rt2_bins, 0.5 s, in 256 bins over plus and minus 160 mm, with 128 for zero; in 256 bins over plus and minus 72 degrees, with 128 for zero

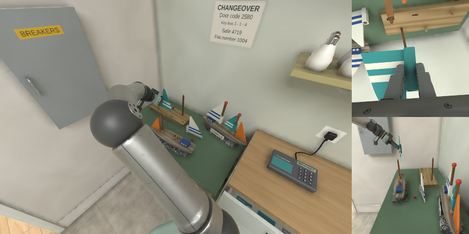R 690 -1 1138, 50 -51 -70, 79 59 14, 18. Head -19 41. Camera 12 123 1607, 71 -24 -66, -32 -95 0

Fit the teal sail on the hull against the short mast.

0 109 139 106 120 137 129 254 128 128
